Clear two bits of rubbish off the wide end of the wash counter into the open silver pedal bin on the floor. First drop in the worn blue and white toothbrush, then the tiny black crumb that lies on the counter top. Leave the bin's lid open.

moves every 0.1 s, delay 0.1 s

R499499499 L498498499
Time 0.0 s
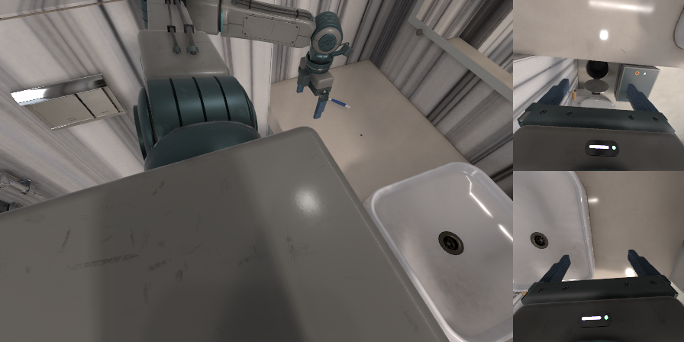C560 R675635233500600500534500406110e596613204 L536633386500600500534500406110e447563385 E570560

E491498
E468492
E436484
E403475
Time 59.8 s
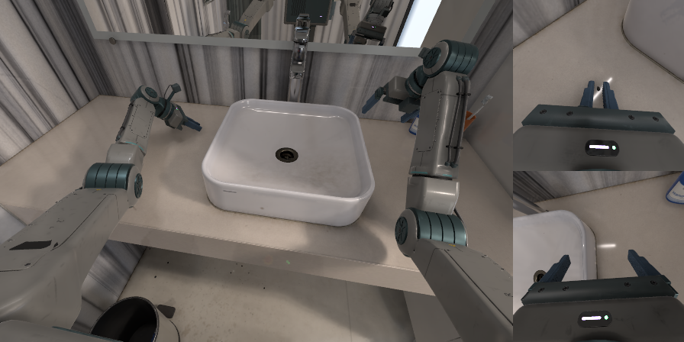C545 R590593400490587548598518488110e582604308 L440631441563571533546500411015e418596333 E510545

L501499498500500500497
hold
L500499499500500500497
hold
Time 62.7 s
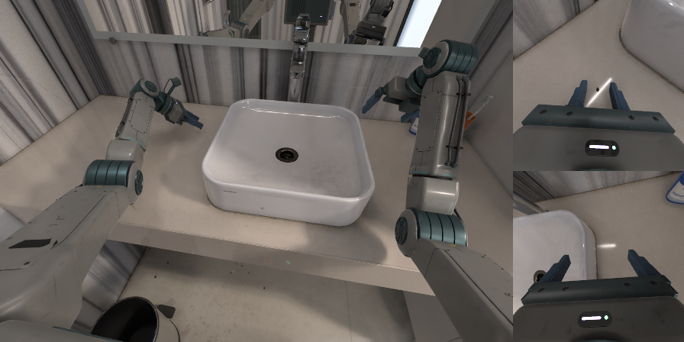C545 R590593400490587548598518488110e582604307 L441628442562571532546500411042e418595334 E510545

L502509499
L501505499501500500497
L501502498
L501501498500500500497
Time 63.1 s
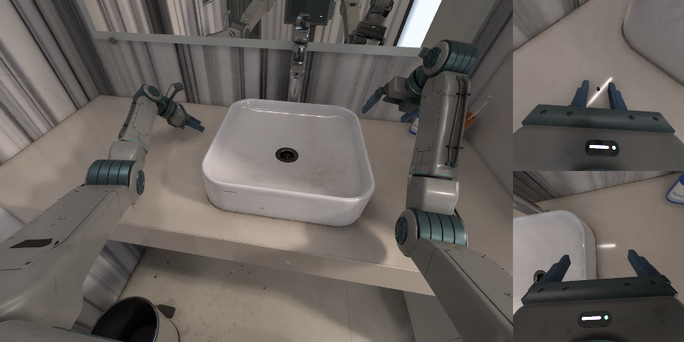C545 R590593400490587548598518488110e582604308 L441631442562571532546500411036e419595334 E510545

hold
L500499498500500500497
hold
L500499499500500500497
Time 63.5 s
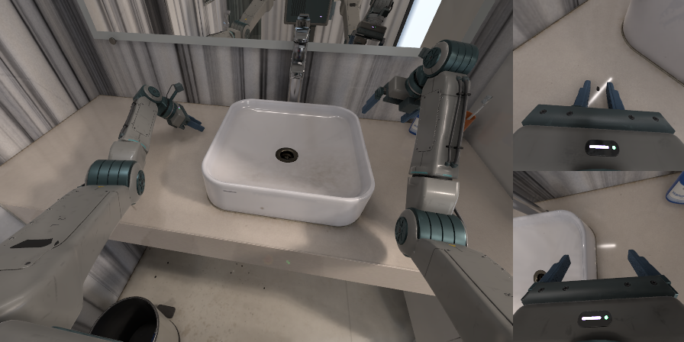C545 R590593400490587548598518488110e582604308 L441631442562571533546500411029e419595334 E510545

hold
L500499499500500500497
hold
L501499498500500500497
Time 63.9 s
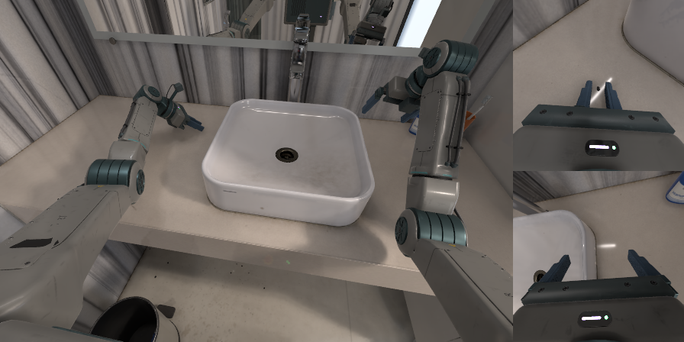C545 R590593400490587548598518488110e582604308 L441631442563571532546500411023e419595334 E510545

hold
L501499498500500500497
hold
L501499498500500500497
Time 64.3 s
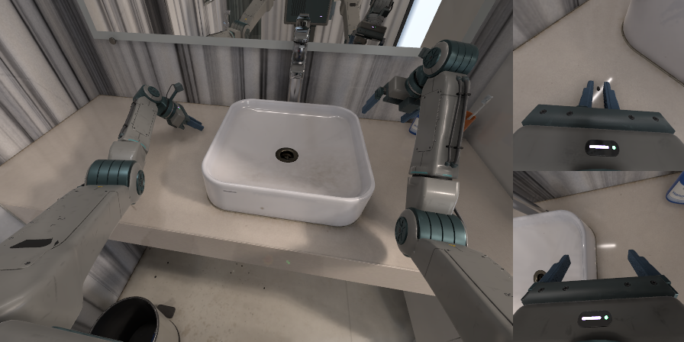C545 R590593400490587548598518488110e582604308 L441631442563571532546500411018e419595334 E510545

hold
L501499498500500500497
hold
L501499499500500500497
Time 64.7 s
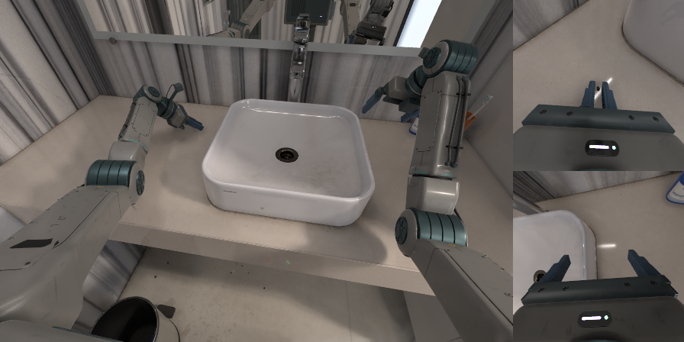C545 R590593400490587548598518488110e582604308 L441631442563571533546500411012e419595334 E510545

hold
L501499499500500500497
hold
hold
